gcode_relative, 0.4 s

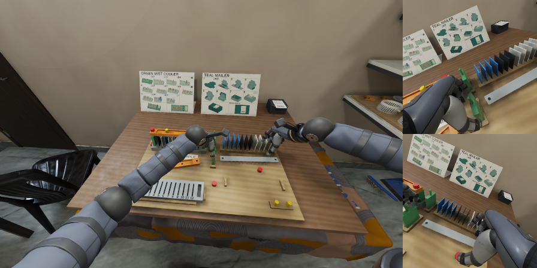R 519 -371 979, 7 28 -96, 97 -26 0, 46, tips 15 5 124, 15 88 126, 6 44 75, -10 40 66, -21 39 60. L 595 -158 912, -8 -28 -96, -97 26 1, 46, tips 15 -5 124, 15 -88 125, 6 -44 74, -10 -40 66, -22 -39 60. Base. Head -10 41. Camera 133 -16 1437, 74 -13 -66, -18 -98 0

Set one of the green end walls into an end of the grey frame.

T1 G91 G1 X0.0 Y0.0 Z0.0 A0.0 B0.0 C0.0 S46.1
T2 G91 G1 X0.5 Y-1.1 Z-13.5 A0.0 B0.0 C0.0 S45.9
